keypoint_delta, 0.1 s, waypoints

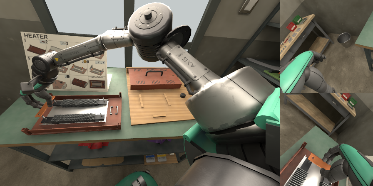R -375 371 271, 0 100 -1, -99 0 -12, 17, tips 15 31 124, 24 63 125, 6 63 125, -10 43 56, -22 42 51. L -525 282 -75, 0 100 -1, 92 -1 -40, 96, tips 15 12 123, 21 -106 124, 4 -106 125, -13 -107 122, -28 -104 102. Base. Head -35 37. Camera 448, 6 70 72, 100 -9 0

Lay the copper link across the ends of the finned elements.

R500505502486499500515499502t501513496i500494499m500493497r500500500l501499501 L499500499500500501501500502 B500501500 E503499
